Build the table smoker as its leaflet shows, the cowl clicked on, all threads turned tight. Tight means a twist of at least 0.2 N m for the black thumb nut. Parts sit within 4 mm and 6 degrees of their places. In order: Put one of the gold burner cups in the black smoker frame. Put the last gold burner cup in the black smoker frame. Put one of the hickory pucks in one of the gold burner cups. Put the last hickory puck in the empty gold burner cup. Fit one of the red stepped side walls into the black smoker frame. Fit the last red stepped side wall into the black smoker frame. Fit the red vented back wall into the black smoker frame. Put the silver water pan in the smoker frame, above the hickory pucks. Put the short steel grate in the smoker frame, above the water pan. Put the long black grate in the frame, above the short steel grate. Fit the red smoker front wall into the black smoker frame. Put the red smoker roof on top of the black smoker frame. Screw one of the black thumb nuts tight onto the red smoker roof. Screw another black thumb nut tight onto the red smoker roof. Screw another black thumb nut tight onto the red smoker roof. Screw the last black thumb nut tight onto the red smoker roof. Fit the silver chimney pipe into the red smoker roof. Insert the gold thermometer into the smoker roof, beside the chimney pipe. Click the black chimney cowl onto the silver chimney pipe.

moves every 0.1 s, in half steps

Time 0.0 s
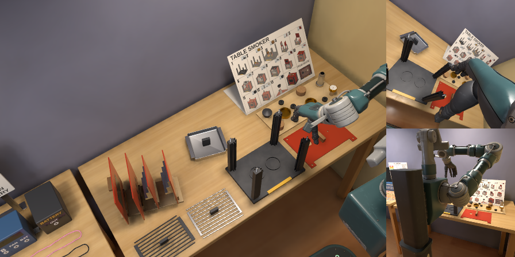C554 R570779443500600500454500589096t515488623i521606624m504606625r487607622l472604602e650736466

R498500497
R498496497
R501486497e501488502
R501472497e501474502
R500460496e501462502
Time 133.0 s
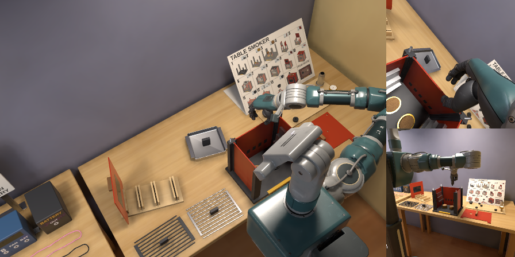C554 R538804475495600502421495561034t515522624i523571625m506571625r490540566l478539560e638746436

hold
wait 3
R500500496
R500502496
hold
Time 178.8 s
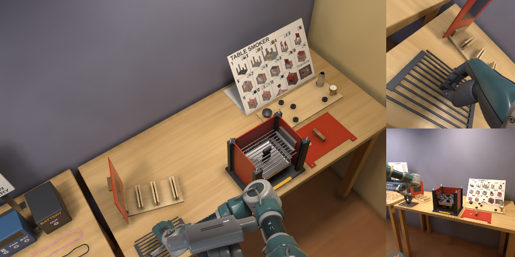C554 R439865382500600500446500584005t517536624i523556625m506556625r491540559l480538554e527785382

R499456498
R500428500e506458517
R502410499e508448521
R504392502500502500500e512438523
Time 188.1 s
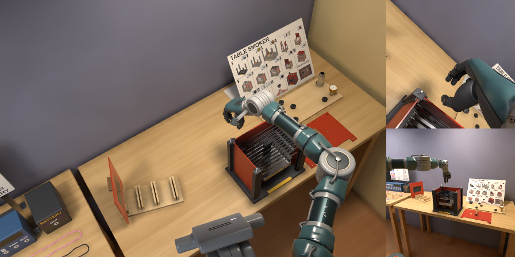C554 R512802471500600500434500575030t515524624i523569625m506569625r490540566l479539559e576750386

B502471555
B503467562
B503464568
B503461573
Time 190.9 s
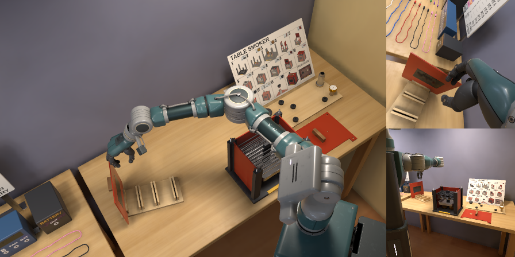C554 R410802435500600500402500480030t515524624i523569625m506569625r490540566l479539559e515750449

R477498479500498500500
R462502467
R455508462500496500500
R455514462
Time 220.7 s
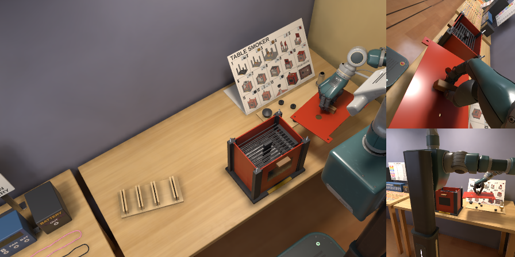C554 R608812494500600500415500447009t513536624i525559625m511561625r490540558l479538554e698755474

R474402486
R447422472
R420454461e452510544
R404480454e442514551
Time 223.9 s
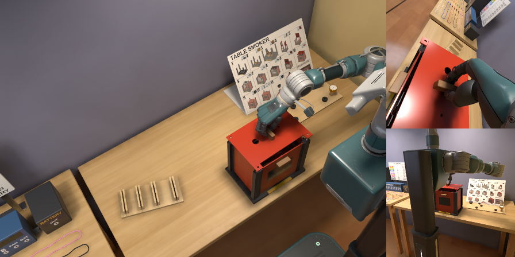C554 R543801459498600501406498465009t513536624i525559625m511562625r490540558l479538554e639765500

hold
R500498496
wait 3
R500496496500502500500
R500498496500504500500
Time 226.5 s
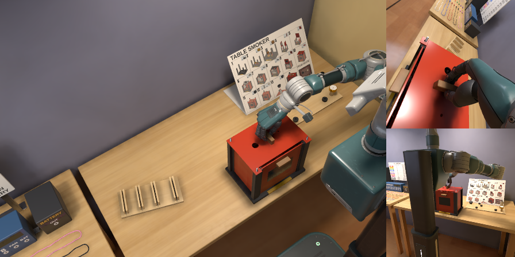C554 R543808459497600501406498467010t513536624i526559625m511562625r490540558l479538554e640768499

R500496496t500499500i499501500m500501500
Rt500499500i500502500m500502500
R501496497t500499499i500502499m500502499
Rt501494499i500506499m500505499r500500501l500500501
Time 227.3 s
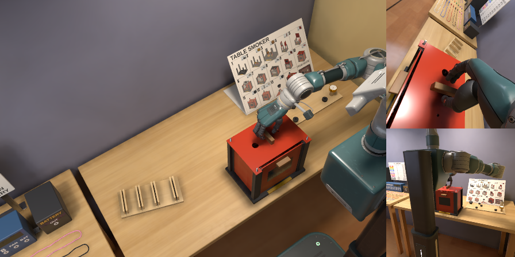C554 R543803459497600501406498467036t514522624i524572625m508573626r490539562l479538557e640766500

R525440532502502499500r500500502
R542458559r500500502
R558482579t501500500r500500502
R567500590e591490483
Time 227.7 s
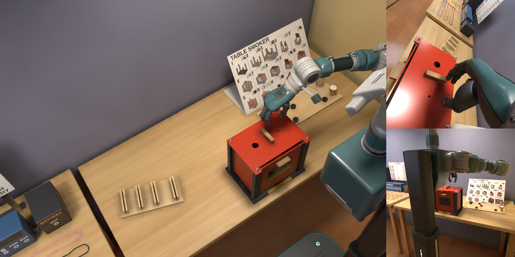C554 R551794470498600501405498467037t514521624i524572625m507573625r490539564l478539559e651761499

R565506591r500501501e586494479
R561512589r500501501l500500501e573496477
R562520586499500498500r500501501
R561532585
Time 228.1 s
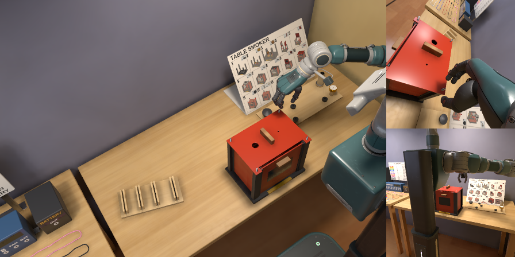C554 R565797489498600501405498467037t515521624i524572625m507573625r490540566l478539560e668760494

R560542583501502497500
R557556578
R549566570
R543578560
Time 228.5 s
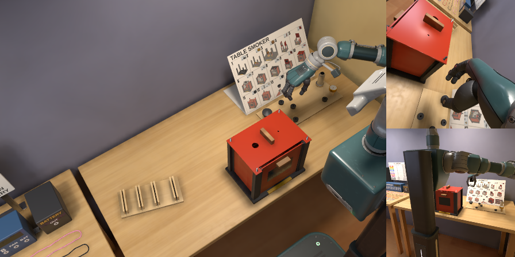C554 R577808506499600500405499468037t515521624i524572625m507573625r490540566l478539560e676763490

R537590550
R527600539e503522493
R522604531500502500500
R516606521
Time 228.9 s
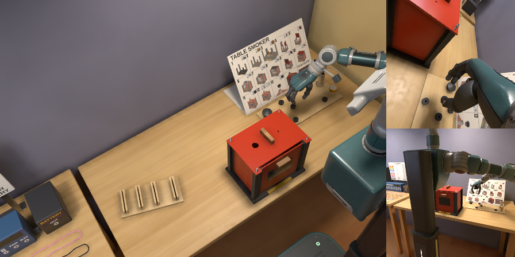C554 R584828516499600500405499468037t515521624i524572625m507573625r490540566l478539560e677768488

R510606512
R504594507502500499500
R501580502
R501558497
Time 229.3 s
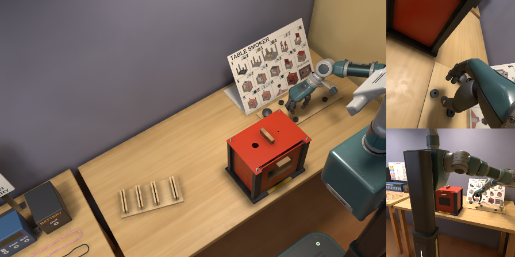C554 R586849518500600500405500469037t515521624i524572625m507573625r490540566l478539560e673776488

R501538497502502499500
R499516498
hold
R501498497500500500500
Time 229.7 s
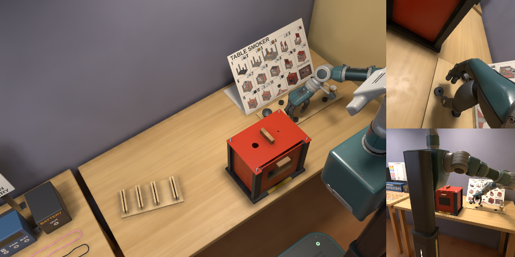C554 R586854518500600501405500469037t515521624i524572625m507573625r490540566l478539560e672779487

hold
hold
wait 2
R498512497
R500526496
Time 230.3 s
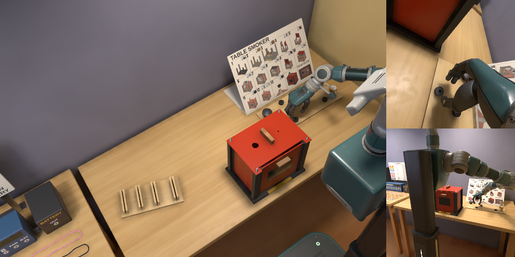C554 R586855518500600500405500469037t515521624i524572625m507573625r490540566l478539560e672779487

R500538496e488512500
R501540497
R501536497
R501528497
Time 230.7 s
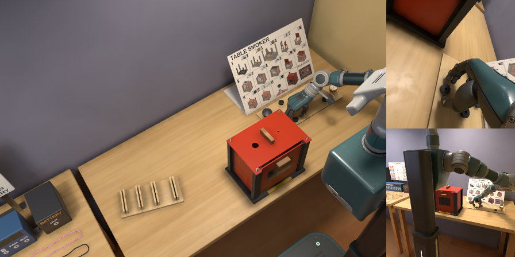C554 R586863518500600500405500469037t515521624i524572625m507573625r490540566l478539560e670782487

R501514497
hold
hold
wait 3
R499496498
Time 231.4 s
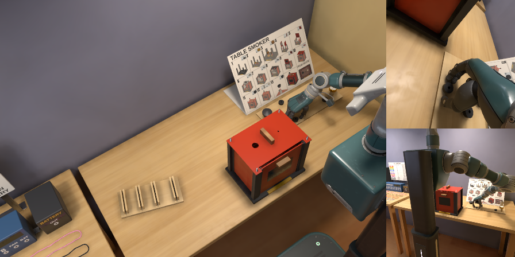C554 R586865518500600500405500469037t515521624i524572625m507573625r490540566l478539560e669783487

hold
hold
hold
Rt500505500i499494500m500494500
Rt500511500i499488500m500489500
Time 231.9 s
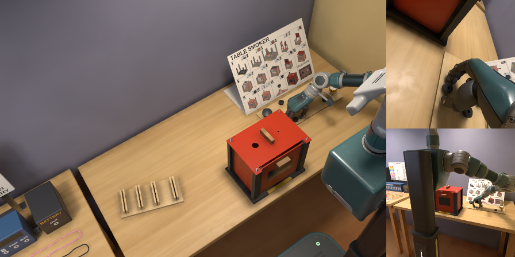C554 R586864518500600500405500469031t515523624i524569626m507570625r490540566l478539560e669783487

Rt500512500i500488500m500488500
Rt500504499i500497499m499498499
Rt502516495i499492497m499494497r500500498l501500498
Rt504531487i497485494m499488493r500500497
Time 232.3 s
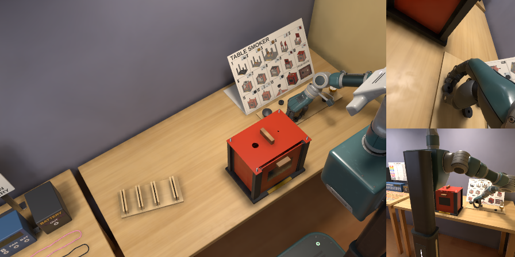C554 R586864518500600500405500469017t515531624i524564625m506562624r490540565l479539559e669783487

Rt505537482i497480492m499483492l501500497
Rt504533485m499485493r500500497l501500497
R499488498t503525490i497483494m500488495r500500497
R499468498r500500497l501500498
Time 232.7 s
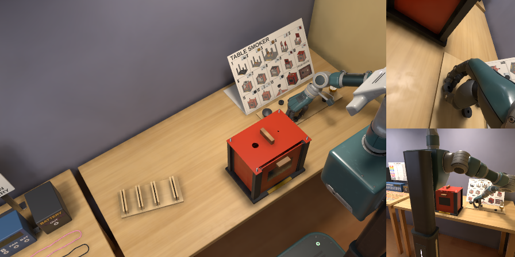C554 R586863518500600500405500469016t515532623i524564625m506561624r490540561l479539556e669783487

R499442498m500489496r500500497l500500498
R500420496t504525491l500500498
R498402494t503524491i498484495m499489496r500501497l500500498
R497390492e522454505
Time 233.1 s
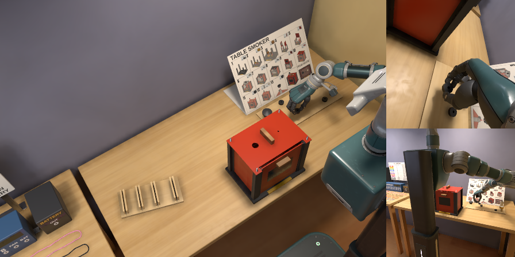C554 R586846518500600501405500469016t515531624i524563625m505561624r491540558l479539553e674776487

R494386487t503523491i498485495m500491496l500501498e519450507
R490386480t504526490i497484494m500490495r499501499
R483390470t503524491i497485495m500491496r499501499
R478394462l500501499
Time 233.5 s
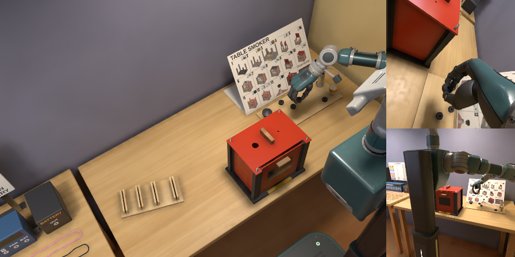C554 R583822513500600501405500469016t515531624i523564626m506561624r490541557l479540552e677767488

R471400450t503522492r500501499
R465408437t502520493i499486496m500492497l500501499
R458420427i499486495r500502499
R453434419l500501500
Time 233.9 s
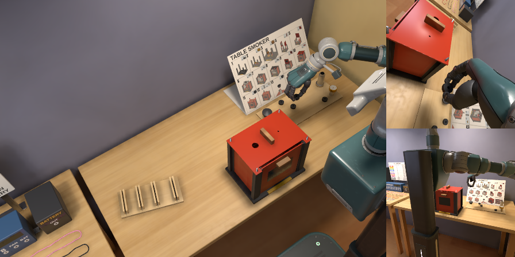C554 R576804501500600501405500470016t515531624i524563626m506561625r490543556l478541551e676762490

R449446412499498498500e465486520
R444458405e457486522
R442470402
R441480400
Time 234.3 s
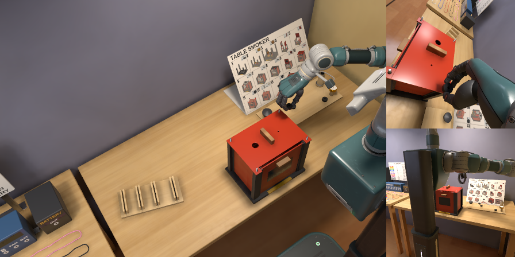C554 R564796482501600500405501469016t514531624i524563625m506561625r490543556l478542551e667760495

R441486400
R442494397
R442498397
R442500397e408502516
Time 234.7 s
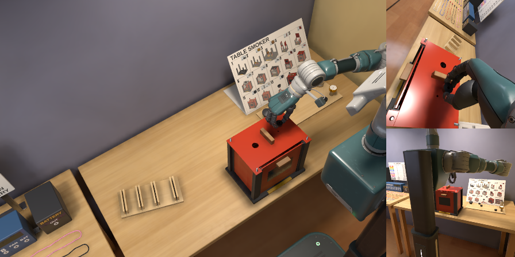C554 R551795461500600500405501469016t514531624i524563625m506561625r490543556l478542551e650761499

R442502397t504521493m500492496
R440504398
R440506398
R441508400
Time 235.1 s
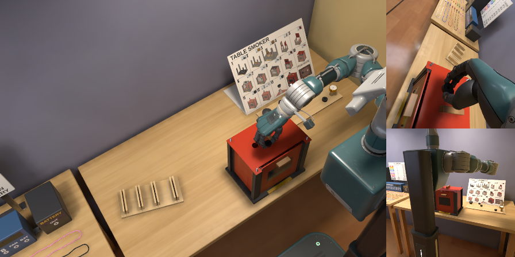C554 R539796441501600500405501469016t515531624i524563625m506561624r490543556l478542551e626762500

R448512407
R457516421
R468520442
R478520462
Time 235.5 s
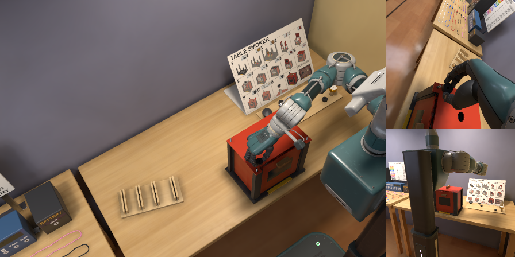C554 R530800426500600500405501469016t515531624i524563625m506561624r490543556l478542551e607764495

R489516479
hold
hold
hold
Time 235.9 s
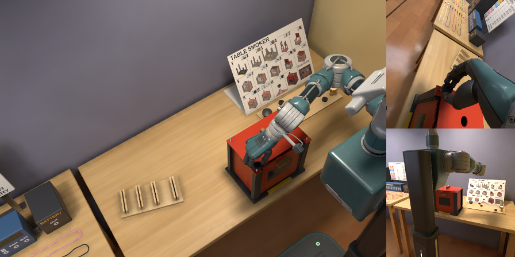C554 R529801425500600500405500469016t515531624i524563625m506561624r490543556l478542551e605766494

hold
hold
R500502496
Rt504522492i497487495
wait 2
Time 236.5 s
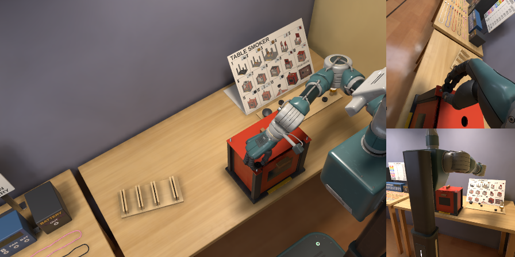C554 R529802425500600500405500469016t516531624i524563625m506560624r490543556l478542551e605766494

Rl502497503
hold
hold
Rt502522492i498486495m500493497l501499502
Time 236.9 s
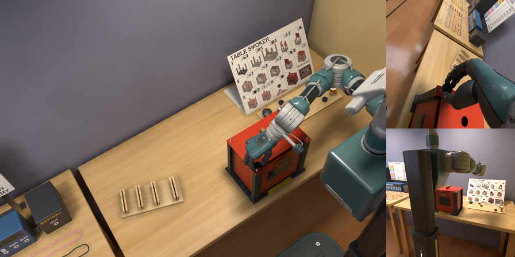C554 R529802425500600500405500469016t516531624i524563625m506560624r490543556l479539553e605766494

Rl501499501
hold
hold
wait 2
R499502498
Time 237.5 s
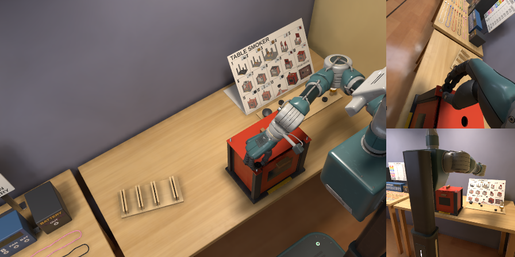C554 R529802425500600500405500469016t516531624i524563625m507561624r490543556l480538554e605766494

R499506498
R498510497
R498512497
R498510497
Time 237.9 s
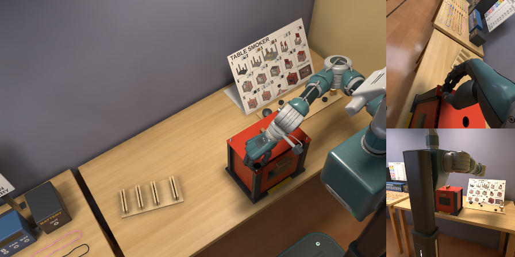C554 R529803425500600500405500469016t516531624i524563625m507561624r490543556l480538554e605767494

R499510498
R499510498
R500512496
R500512496
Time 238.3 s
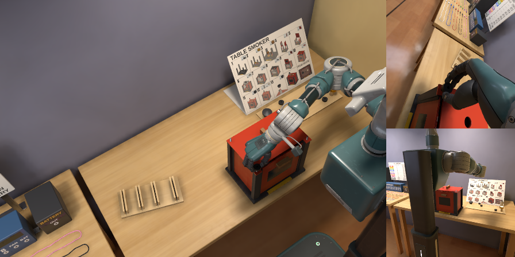C554 R529806425500600500405500469016t516531624i524563625m507561624r490543556l480538554e606769494

R500512496
R501510497
R501508497
hold
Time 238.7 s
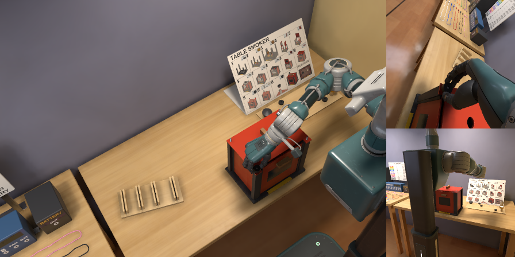C554 R529808425500600500405500469016t516531624i524563625m507561624r490543556l480538554e606770493

hold
R502498496t502517495i498489497m500494498l500500501
R504498495t501506498i499496499m500498499l500500501
R505498497t500499500i500501500m500501500l501500500
R506498498t500498500l500500499
R509498506t500498500i500501499m500501499
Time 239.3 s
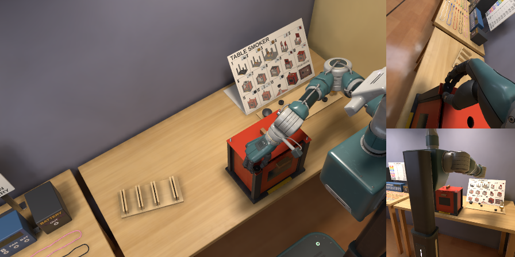C554 R529808425500600500405500469020t516530624i524566626m507564625r490543556l479538554e607770494

R509500514t500497500i500501499m500501499e521490510
R502500522500496500500t500497500m500500499l501500500
R490500525500492500500m500499499
R476500515500492500500
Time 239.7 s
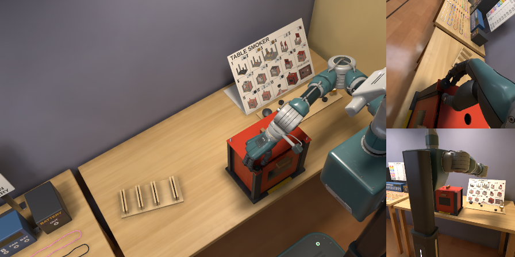C554 R529808428500600500406500466027t515527624i525572626m507565624r490543556l479538554e610768495

R472500497500492500500i498494499
R486498464500490500500i499497500m500501500r500499502l500500501
R507498441500490500500i500499500m500502501l500500503
R529500441500490500500i500501500r500498506
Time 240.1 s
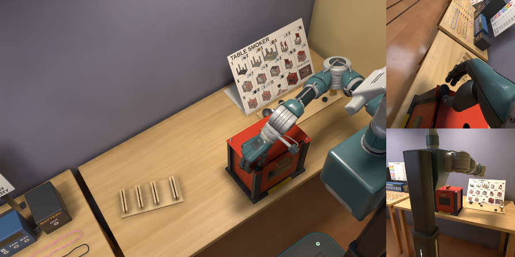C554 R527807424500600500408500460028t511523624i524566625m507566624r490543557l479538555e605768493

R538500459500492500500i500501500
R528500499501492502500r500499504l500500501
R510500534500492500500r500499503l500500501
R487500554500490500500r500499503
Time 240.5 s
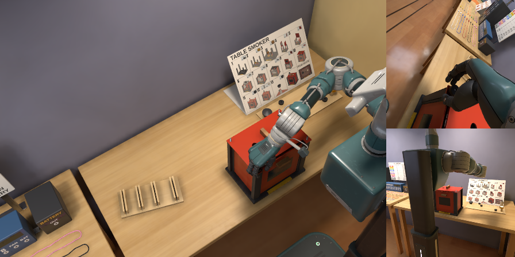C554 R532807422500600500411500454028t515526624i524567625m507570626r490541562l478538557e608769494

R464502556502492499500r500500502l501501501
R461502532502492499500r500500502
R469500500500492500500t500500501l500501501
R494498461500490500500
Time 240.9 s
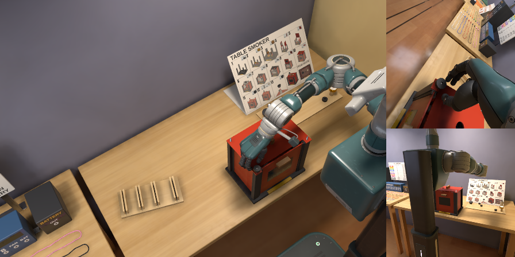C554 R526808429500600500414500448027t515526624i524568625m507568625r490540565l479539558e607767495

R517500442500490500500l500500501
R535500447500492500500r500500501
R542500466500492500500t504503499e510498505
R528500503501492502500t502503499
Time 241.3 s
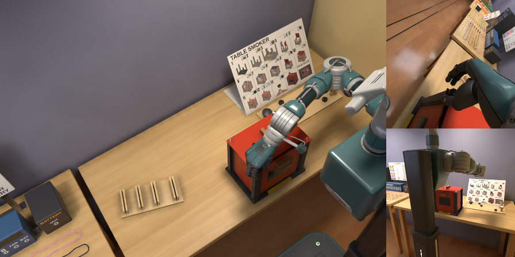C554 R532807420500600500418500443027t515525625i524568625m507568625r490540566l479539559e606768494

R504500536500490500500
R476500551499490498500
R456502550502492499500
R454502525502492499500
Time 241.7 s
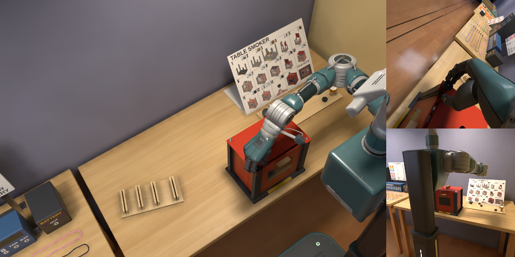C554 R529807427500600500422500437029t515526624i525572626m507569625r490540566l479539559e609767495

R468502494500492500500
R500500460500490500500
R528500444501492502500
R545498455501492502500
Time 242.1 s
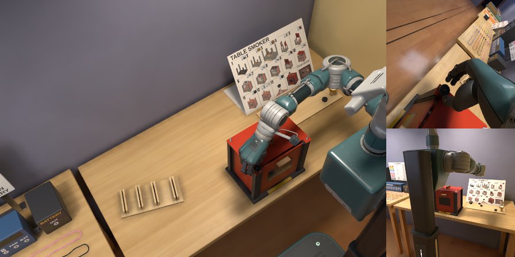C554 R527808423500600500426500432030t511523624i524568625m507568625r490540566l479539559e605767494

R548500474500490500500
R526500507500490500500
R498500534499492498500
R467500545499492498500
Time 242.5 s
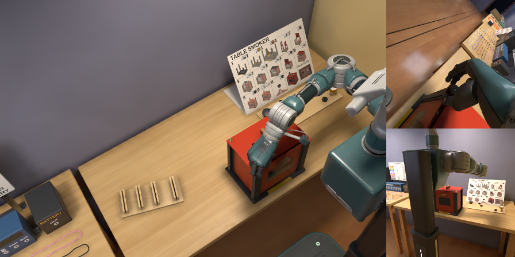C554 R533807423500600500431500427028t515526624i524568625m507570626r490540566l479539559e609767495

R448502540500492500500e483490496
R450502518502492499500e470494490
R470500490503492501500i499496500m499498500e469496489
R506500461500490500500
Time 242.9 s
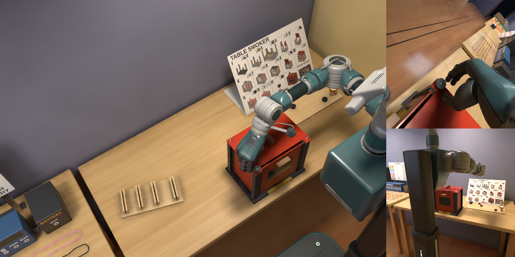C554 R524808427500600500436500423027t515526624i524568625m507568625r490540566l479539559e604766493

R537500450501490502500
R552500462500490500500
R552500481500492500500m500501500
R522500512500492500500
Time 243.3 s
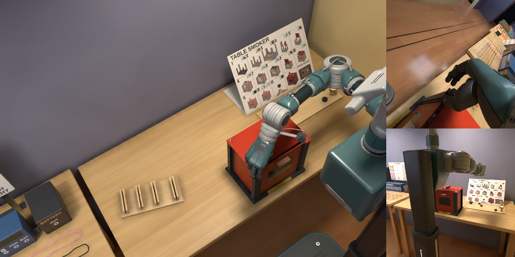C554 R533808421500600500441500419027t515525624i523567626m506567625r490540566l479539559e606767494

R491500534500490500500i500501500
R459502540499490498500
R442502532502492499500m500497499
R449502509502492499500m500493498
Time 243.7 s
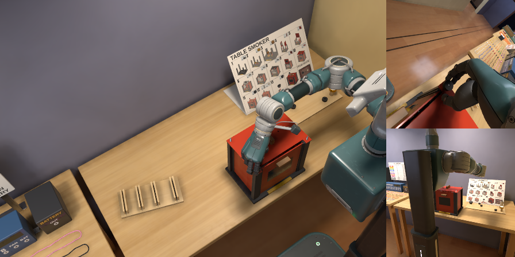C554 R528808427500600500447500415030t515526624i524572626m506570626r490540566l479539559e605768493

R471500485501492502500i499495499m500498499
R511498462501492502500
R543498456500492500500i500499500e504494502
R557498471500490500500
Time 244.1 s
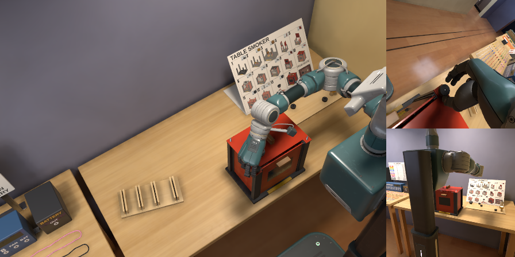C554 R528808423500600500453500412030t511522624i523567625m506568625r490540566l479539559e602767492

R553500490500490500500m500500501
R522502517500492500500
R485500533499492498500
R452500533499490498500
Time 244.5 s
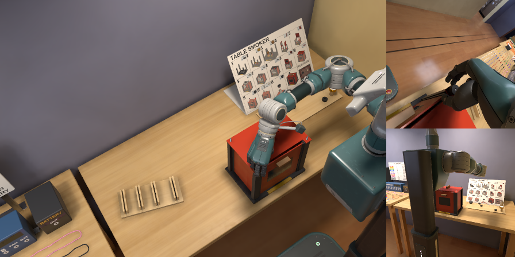C554 R533808424500600499459499409028t515526624i524567626m507570626r490540566l479539559e606768494

R436500522502490499500
R448502500503492501500m499494498
R470500483503494501500i499496499
R492500479501496502500
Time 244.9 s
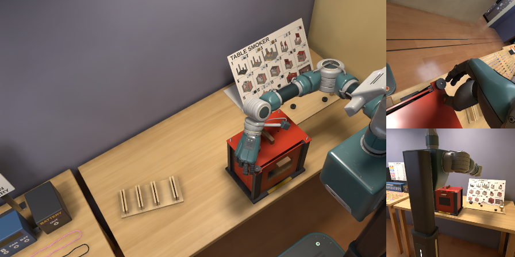C554 R523808426500600500465500406027t515526624i524568626m506567625r490540566l479539559e598768490

Rm500501500
R501500494500500500500
hold
R504500495
